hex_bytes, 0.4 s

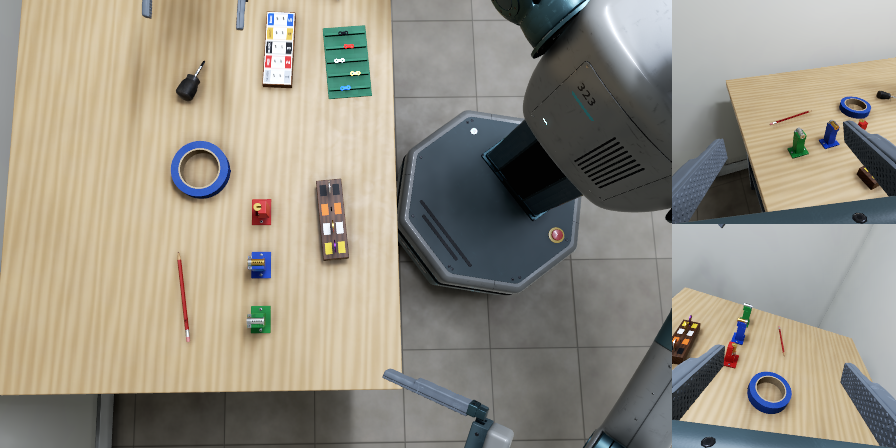R -214 763 438, -10 36 -93, -98 -20 3, 128. L 64 759 -168, -85 40 34, 30 -17 94, 128. Camera 1036, 1 99 15, 100 -1 0

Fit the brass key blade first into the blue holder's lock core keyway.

81C6CE98E878720493000800800800800800800000
